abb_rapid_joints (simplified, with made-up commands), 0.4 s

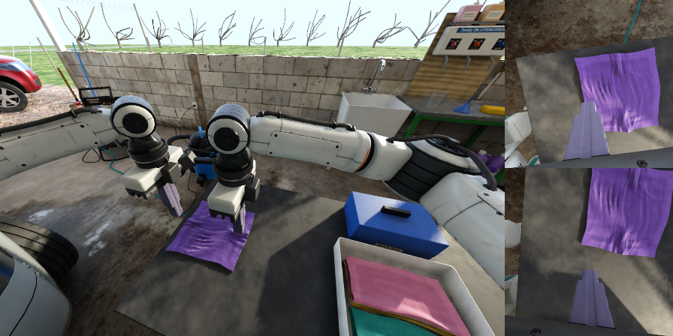R joints 89 7 -80 95 90 -100 14, 397 32 213, 1 0 -100, 96 -28 1, 0. L joints 93 46 -84 105 94 -97 -47, 448 205 212, 1 0 -100, 96 -29 1, 0. Torso joints 395. Base. Head 0 37. Camera 157 0 578, 80 0 -60, 0 -100 0
T_ROB_R: MoveAbsJ [89.5,7.4,-80.1,94.6,89.7,-100.0,13.7], v10, fine, tool0;
T_ROB_R: g_MoveTo 0.0;
T_ROB_L: MoveAbsJ [92.9,46.4,-84.2,105.5,93.8,-96.7,-47.4], v10, fine, tool0;
T_ROB_L: g_MoveTo 0.0;
Set_torso [394.8];
Set_base [0.0,0.0,0.0];
Set_head [-0.1,37.2];

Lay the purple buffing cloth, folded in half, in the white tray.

T_ROB_R: MoveAbsJ [88.4,6.8,-81.0,92.2,88.2,-98.9,11.7], v40, fine, tool0;
T_ROB_R: g_MoveTo 13.0;
T_ROB_L: MoveAbsJ [91.6,45.6,-84.8,103.1,92.4,-95.6,-48.7], v40, fine, tool0;
T_ROB_L: g_MoveTo 13.0;
